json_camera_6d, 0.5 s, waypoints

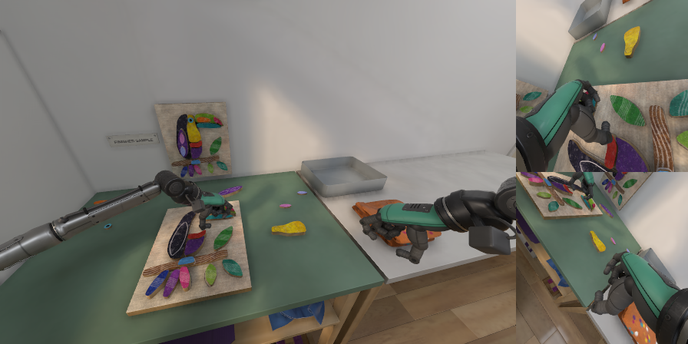R 285 170 387, 0 88 48, -61 -38 69, 23, tips 17 21 107, 16 73 107, 6 43 74, -10 41 66, -21 39 59. L -136 170 576, 0 88 47, -70 33 -63, 28, tips 15 -17 110, 16 -75 108, 7 -44 71, -10 -40 63, -21 -39 57. Base. Camera 1287, -1 -88 -48
{"right": {"position": [0.285, 0.170, 0.387], "rotation": [-0.789, 0.298, -0.537, -0.615, -0.377, 0.693], "gripper": 0.023, "thumb": [0.017, 0.021, 0.107], "index": [0.016, 0.073, 0.107], "middle": [0.006, 0.043, 0.074], "ring": [-0.010, 0.041, 0.066], "little": [-0.021, 0.039, 0.059]}, "left": {"position": [-0.136, 0.170, 0.576], "rotation": [0.711, 0.331, -0.620, -0.703, 0.329, -0.631], "gripper": 0.028, "thumb": [0.015, -0.017, 0.110], "index": [0.016, -0.075, 0.108], "middle": [0.007, -0.044, 0.071], "ring": [-0.010, -0.040, 0.063], "little": [-0.021, -0.039, 0.057]}, "base": [0.000, 0.000, 0.000]}

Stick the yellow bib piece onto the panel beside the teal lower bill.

{"right": {"position": [0.285, 0.170, 0.388], "rotation": [-0.789, 0.298, -0.537, -0.614, -0.378, 0.693], "gripper": 0.023, "thumb": [0.017, 0.020, 0.107], "index": [0.016, 0.073, 0.107], "middle": [0.006, 0.043, 0.074], "ring": [-0.010, 0.041, 0.065], "little": [-0.021, 0.039, 0.059]}, "left": {"position": [0.011, 0.166, 0.587], "rotation": [1.000, 0.008, -0.020, -0.022, 0.472, -0.881], "gripper": 0.031, "thumb": [0.016, -0.015, 0.108], "index": [0.016, -0.079, 0.108], "middle": [0.006, -0.044, 0.074], "ring": [-0.010, -0.040, 0.066], "little": [-0.021, -0.039, 0.059]}, "base": [0.000, 0.000, 0.000]}
